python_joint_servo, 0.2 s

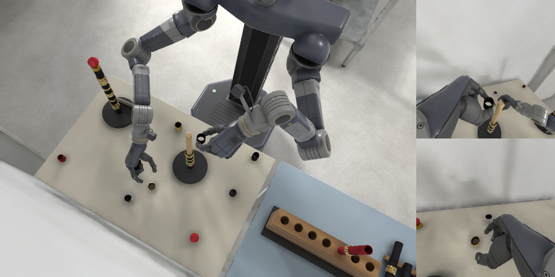R joints 40 61 -77 81 43 -47 76, 655 -108 45, 22 61 -77, 94 -35 -1, 31, tips 15 15 124, 15 78 125, 6 44 74, -10 40 66, -22 39 60. L joints 28 90 -36 87 73 -93 64, 537 57 376, 0 -64 -77, -100 1 0, 11, tips 15 -28 124, 16 -64 126, 6 -45 63, -10 -42 56, -22 -42 51. Torso joints 420. Base. Camera 819 193 1202, -33 -14 -93, -49 87 4
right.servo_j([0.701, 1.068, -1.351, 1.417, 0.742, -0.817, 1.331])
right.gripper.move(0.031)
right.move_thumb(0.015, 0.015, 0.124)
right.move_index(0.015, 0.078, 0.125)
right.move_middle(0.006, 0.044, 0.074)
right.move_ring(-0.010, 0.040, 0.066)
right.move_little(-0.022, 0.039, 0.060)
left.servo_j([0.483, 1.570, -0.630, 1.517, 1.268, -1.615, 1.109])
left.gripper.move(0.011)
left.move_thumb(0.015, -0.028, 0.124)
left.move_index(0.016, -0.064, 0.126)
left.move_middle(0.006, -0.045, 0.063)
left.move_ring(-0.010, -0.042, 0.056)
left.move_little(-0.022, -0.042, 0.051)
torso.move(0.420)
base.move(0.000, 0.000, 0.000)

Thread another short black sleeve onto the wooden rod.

right.servo_j([0.696, 1.061, -1.355, 1.398, 0.736, -0.793, 1.324])
right.move_little(-0.021, 0.039, 0.059)
left.servo_j([0.483, 1.567, -0.630, 1.519, 1.267, -1.615, 1.109])
left.gripper.move(0.000)
left.move_thumb(0.017, -0.040, 0.121)
left.move_index(0.017, -0.051, 0.122)
left.move_ring(-0.010, -0.043, 0.056)
left.move_little(-0.022, -0.042, 0.050)
